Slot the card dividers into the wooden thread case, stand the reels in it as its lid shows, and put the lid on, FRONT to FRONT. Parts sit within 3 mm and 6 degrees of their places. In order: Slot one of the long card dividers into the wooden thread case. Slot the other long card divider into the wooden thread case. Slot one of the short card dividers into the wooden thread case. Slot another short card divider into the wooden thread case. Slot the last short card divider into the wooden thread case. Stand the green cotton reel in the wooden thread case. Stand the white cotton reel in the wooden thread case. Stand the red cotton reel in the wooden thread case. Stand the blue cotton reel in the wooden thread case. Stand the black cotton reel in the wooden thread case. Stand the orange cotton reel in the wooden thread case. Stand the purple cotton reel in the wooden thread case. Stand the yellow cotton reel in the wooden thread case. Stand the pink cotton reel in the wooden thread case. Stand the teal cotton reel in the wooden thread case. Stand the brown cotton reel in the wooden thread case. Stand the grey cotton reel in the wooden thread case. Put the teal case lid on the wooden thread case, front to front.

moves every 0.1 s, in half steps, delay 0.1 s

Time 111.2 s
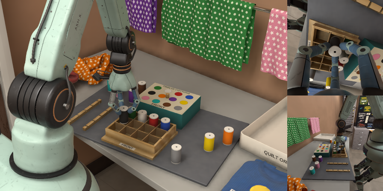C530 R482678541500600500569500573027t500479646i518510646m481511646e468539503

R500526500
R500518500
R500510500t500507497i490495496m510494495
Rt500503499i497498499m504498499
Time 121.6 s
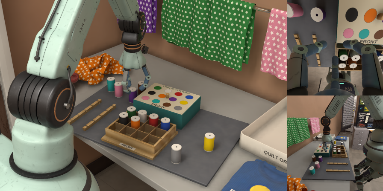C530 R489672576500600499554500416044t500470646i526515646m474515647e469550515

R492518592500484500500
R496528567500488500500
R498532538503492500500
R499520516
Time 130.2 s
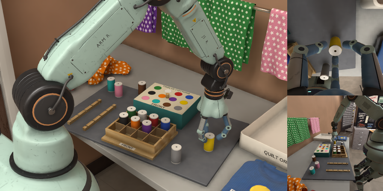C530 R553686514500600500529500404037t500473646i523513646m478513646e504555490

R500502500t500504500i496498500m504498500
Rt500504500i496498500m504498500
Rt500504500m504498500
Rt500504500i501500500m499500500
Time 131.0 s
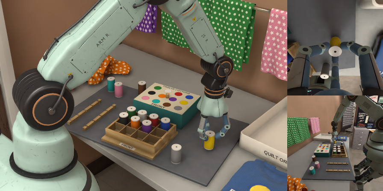C530 R552682514500600500528500404027t500478646i519511646m481510646e502552489

R455430511t500509496i487493494m513493494
R429442516m513494494
R409466520
R401486523
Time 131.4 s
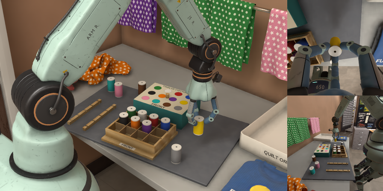C530 R538670518500600500529500404027t500478646i519511646m482510646e489541487

R399498522
R403506520
R410512519
R433522515
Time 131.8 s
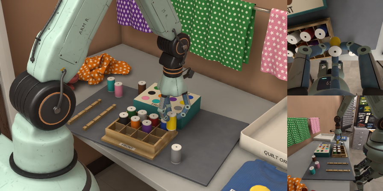C530 R517671522500600500529500404027t500478646i519511646m482510646e480536489

R459526509
R482518505
hold
hold
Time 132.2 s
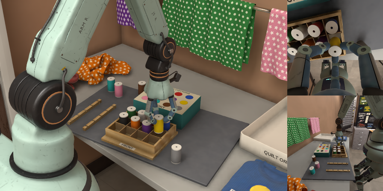C530 R511674523500600500529500404027t500478646i519511646m482510646e479537491

hold
R500508500
R500518500
R501526499
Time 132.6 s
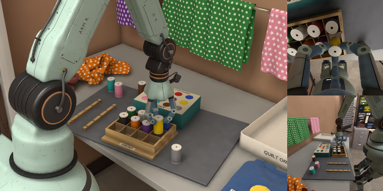C530 R511676523500600500529500404027t500478646i519511646m482510646e480538492

R501530499
R500528500
R500524500
R500518500
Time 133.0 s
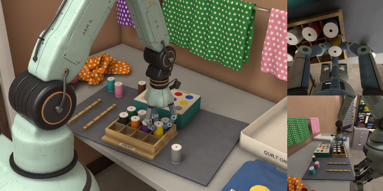C530 R511682523500600500529500404027t500478646i519511646m482510646e483542495

R500510500t500507497i490495496m510496496
Rt500502499i497498499m503498499
R500502500t500499500i501501500m499500500
Rt500497500i503502500m497501500
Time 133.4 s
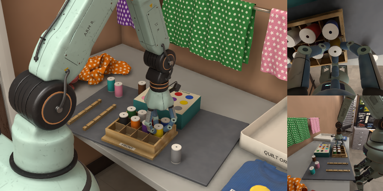C530 R511683523500600500529500404029t500477646i520511646m481511646e484543496

R500500500t500495500i504502500m496502500
Rm497502500
Rm497502500
Ri501501500m498502500
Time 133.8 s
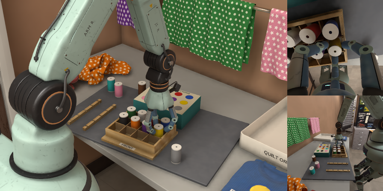C530 R511684523500600500529500404038t500473646i523513646m477513646e484543496

Rt500499500i501501500
Rm499501500
Ri501501500
Rm499500500
hold
R500496500
R500478500
R497460506t500498500i501501500m499501500
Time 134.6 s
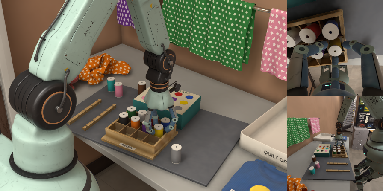C530 R511683523500600500529500404041t500472646i525514647m475514646e483541495

R487446526500494500500
R474446552500488500500m499501500
R465466574500484500500
R460486588500478500500
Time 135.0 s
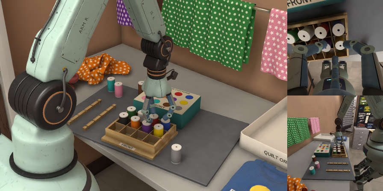C530 R508672531500600500534500406043t500470646i526515647m475515647e476537494

R456498596500474500500
R454500596501472501500
R454500593501470501500
R456500593501468501500
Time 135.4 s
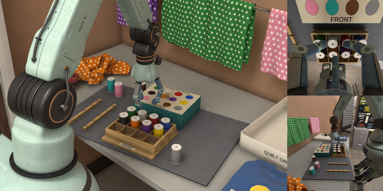C530 R498671551500600500552500415044t500470646i526515647m474515647e472541504

R456500593500466500500
R456500593500468500500
R456500593503468500500
R455500594503468500500
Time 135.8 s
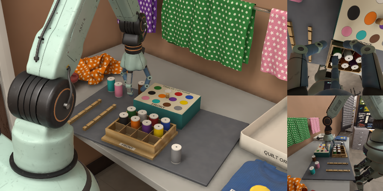C530 R489671571500600499571499430044t500470646i526515647m474515647e468548514

R456502593501470501500
R456504593501472501500
R458512588501476501500
R461520581500480500500
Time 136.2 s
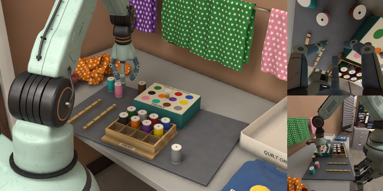C530 R479672591500600500585500447044t500470646i526515647m474515647e463558525

R473528559501486499500
R485530532503492500500
R495520512
hold
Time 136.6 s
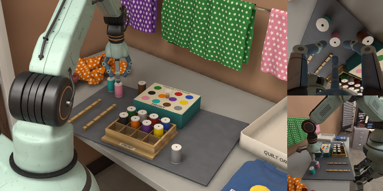C530 R474677602500600500590500455044t500470646i526515647m474515647e461567531

R500500500
hold
R500502500500498500500
R500514500500492500500
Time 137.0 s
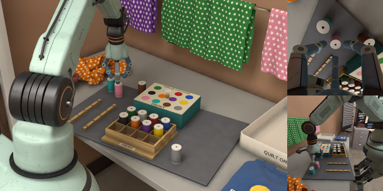C530 R474678602500600500590500456044t500470646i526515647m474515647e461567531

R501526501500486500500
R501530501500490500500
R500528500500496500500
R500522500t500503499i495497498m505497498
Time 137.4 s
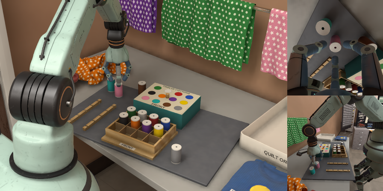C530 R474683603500600500592500462044t500470646i526515647m474515647e462570533

R500514500t500504500i496497500m504498500
R500508500
Rt500503501i498498501m502499501
R500502500t500504500i496498500m503498500
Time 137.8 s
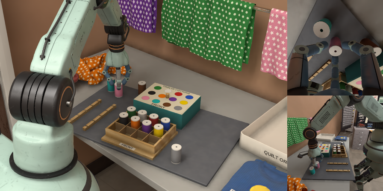C530 R474686602500600500593500462036t500474646i522512646m478513646e462571534

Rt500504500i496498500m504498500
Rt500505500i496498500m504497500
Rt500504500i500501500m499500500
R500496500t500502499i497498498m503498498
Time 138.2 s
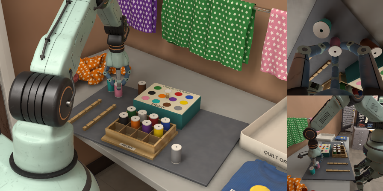C530 R474686603500600500593500462029t500477647i520511647m480511647e462571534

R500480500t500505497i491495496m509495496
R500458497t500508496i486491493m515492493
R501434490500502500500t500510496
R500418479500506500500i487493494
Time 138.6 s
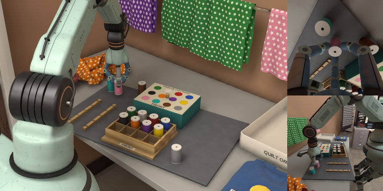C530 R474680602500600500592500462027t500478646i518510646m481511646e461566531

R501418457500512500500
R501434433499518501500
R503454416499524501500
R504474406499528499500
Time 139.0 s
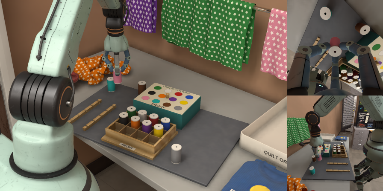C530 R474664591500600501588501452027t500479646i518510646m481511646e461550518

R505488399499532499500
R502496399499532501500
R504500398499534501500
R504500401497534500500
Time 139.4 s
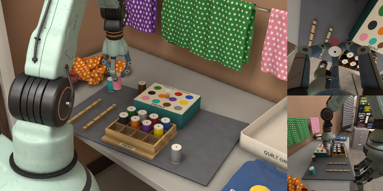C530 R475662569500600501574501433027t500479646i518510646m481511646e461538505

R504500401497534500500
R504500398499534501500
R502502399499530501500
R504508404499528499500
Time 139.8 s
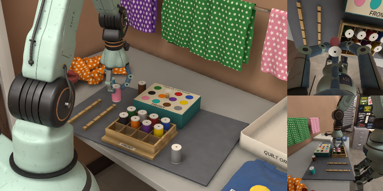C530 R476662547500600501555501416027t500479646i518510646m481511646e460531493

R503532419499526499500
R501554442499522501500i486494494m513492494
R501556472499514501500
R501544493499508499500
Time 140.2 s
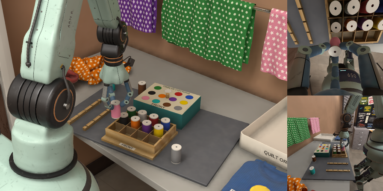C530 R476670532500600500539501408027t500479646i518510646m481511646e463532493

R500524500
R500508500
hold
R500500500
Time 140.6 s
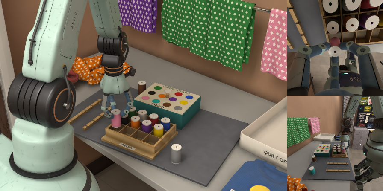C530 R476674532500600500537500407027t500479646i518510646m481511646e464533495

hold
R500508500
R501518499
R501528499
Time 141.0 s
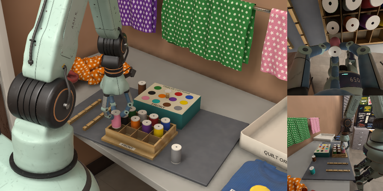C530 R476676531500600500537500407027t500479646i518510646m481511646e464534497

R500530500
R500530500
R500524500
R500516500
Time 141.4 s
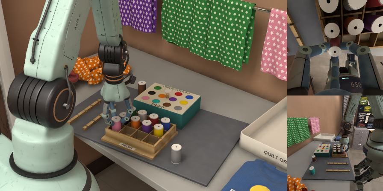C530 R476682531500600500537500407027t500479646i518510646m481511646e467538502

R500510500t500507497i490495496m510494496
Rt500502499i497498499m504498499
Rt500499500i501501500m499501500
Rt500497500i503502500m497502500
Rt500495500i504503500m496502500
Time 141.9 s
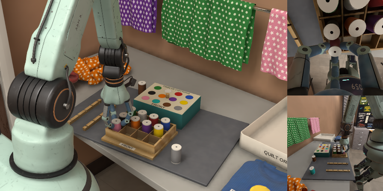C530 R476683531500600500537500407029t500477646i519511646m480511646e467539503

Ri503502500
Ri503502500
Ri502501500m498501500
Rt500499500i502501500
Rm499501500
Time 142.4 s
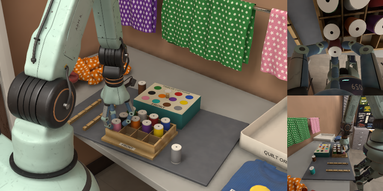C530 R476684531500600500537500407040t500472646i524514646m475514647e467539503

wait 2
R499478501
R499454507t500498500i502501500m499501500
R495446536
R491454570499502501500
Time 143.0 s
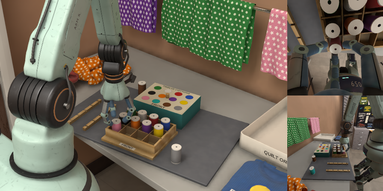C530 R476677533501600500537500407042t500471646i525514646m475514647e464535498

R488468597499504501500
R487484607
R487494607501502501500
R485498608501504501500
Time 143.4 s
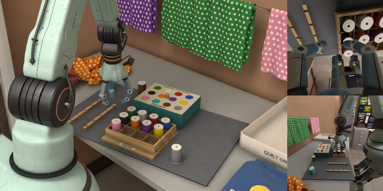C530 R474671553500600499535499406044t500470646i526515646m475515647e462539506

R487500610
R487500610503504500500
R487500607503504500500
R485500608500504500500
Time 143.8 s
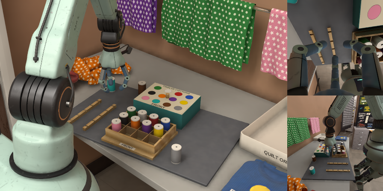C530 R471671577500600500532500405044t500470646i526515646m475515647e460549518

R487502610500504500500
R485504608503504500500
R487510604503504500500
R489518595
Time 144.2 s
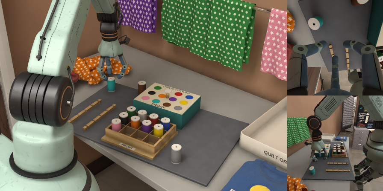C530 R467672601500600499530499404044t500470646i526515646m475515647e458564530

R492526568
R496530540503502500500
R499520518
hold
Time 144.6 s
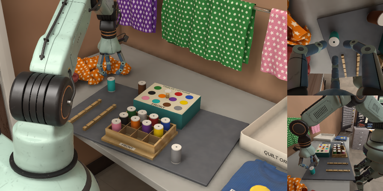C530 R466678613500600499528499404044t500470646i526515646m475515647e457576537

R500500500
hold
R500502500
R501514501
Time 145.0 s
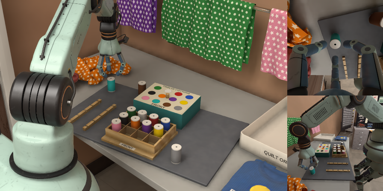C530 R466678614500600500528500404044t500470646i526515646m475515647e457576537

R501526501
R500532500
R500530500
R500520500t500503500i495497499m505497499
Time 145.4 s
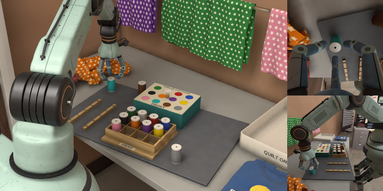C530 R466683614500600500528500404044t500470646i526515646m475515647e457579538

R500512500i496498500m504498500
R500508500t500504500m504498500
Rt500504501i497498501m503498501
R500502500i496498500m504498500
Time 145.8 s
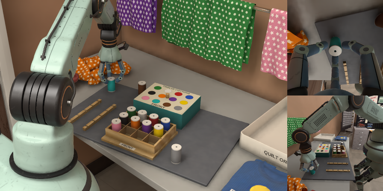C530 R466686614500600500528500404036t500474646i522513646m478513646e457580539

Rt500504500i496498500m504497500
Rt500506500i495497500m505497500
Rt500506500i499500500m500499500
R500496500t500502499i497498498m504498498
